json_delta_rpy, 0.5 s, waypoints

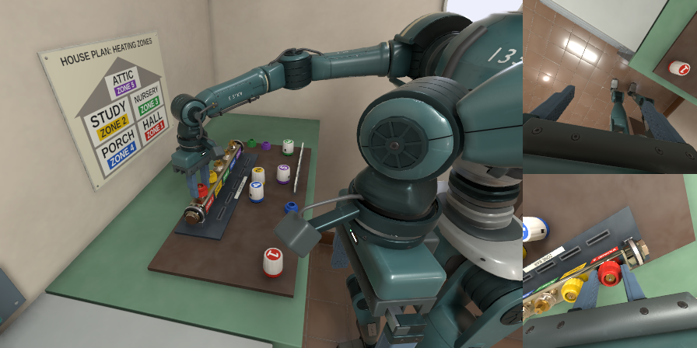R 606 -144 106, 0 0 -100, 52 86 0, 36. L 369 270 236, 0 0 -100, 0 -100 0, 110. Base. Camera 488 437 520, -6 -84 -54, -100 7 0

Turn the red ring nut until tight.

{"right": {"position": {"x": 1.1, "y": 0.3, "z": -0.1}, "rotation": {"roll": -0.4, "pitch": 0.2, "yaw": -65.0}, "grip": 0.01}, "left": {"position": {"x": 0.3, "y": 0.3, "z": -0.3}}}
